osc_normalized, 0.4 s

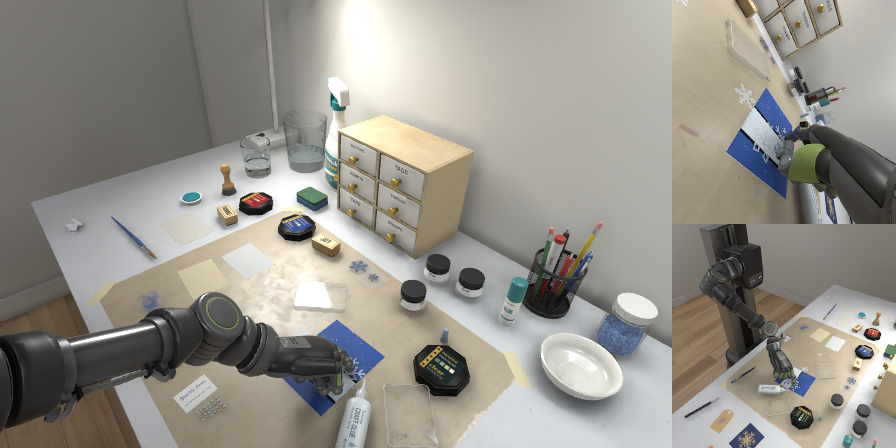R 610 -372 7, 5 -36 -93, 98 -16 11, 0, tips 33 71 87, 30 105 107, 6 47 62, -12 44 58, -27 42 54. Camera 400 -645 553, 53 62 -58, 76 -65 1

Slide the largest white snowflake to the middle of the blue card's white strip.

[-0.039, 0.028, 0.003, 0.000, 0.000, 0.000, 1.00, 0.000, 0.000, 0.000, 0.000, 0.000, 0.000, 0.000, 0.000, 0.000, 0.000, 0.000, 0.000, 0.000, 0.000, 0.000]
